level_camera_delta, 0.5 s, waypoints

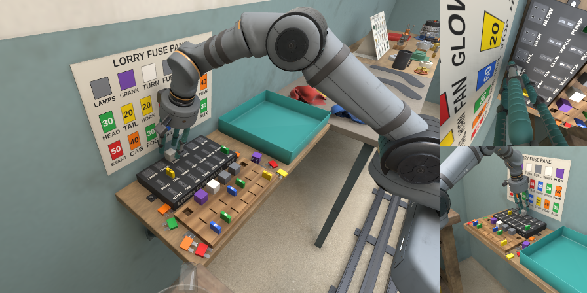R -135 468 591, -24 95 18, 91 16 37, 41. Base. Camera 542, 2 61 79, 100 -3 0

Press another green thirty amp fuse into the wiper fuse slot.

R636480438486502484480 B500500500
